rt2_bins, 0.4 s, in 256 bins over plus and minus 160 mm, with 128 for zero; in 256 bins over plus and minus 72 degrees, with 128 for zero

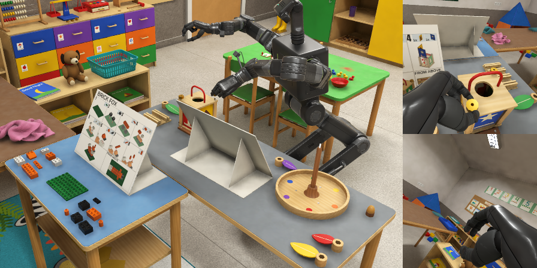R 514 -374 1071, 73 -22 -64, 61 -19 77, 26, tips 15 26 124, 24 67 126, 6 67 126, -10 41 66, -21 40 60. L 494 50 928, 30 -57 -76, -89 -46 0, 9, tips 15 -30 124, 15 -63 126, 7 -45 63, -10 -43 56, -22 -42 51. Base. Camera 1139 1836 1812, -27 -82 -51, -95 30 2

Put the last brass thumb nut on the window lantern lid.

0 128 128 128 128 128 128 185 128 128 128 128 128 128 128 128 128 128 128 128 128 128 128 128 128 125 129 128 128 255 128 128 128 128 128 128 128 128 128 128 128 128 128 128 128 128 128 128
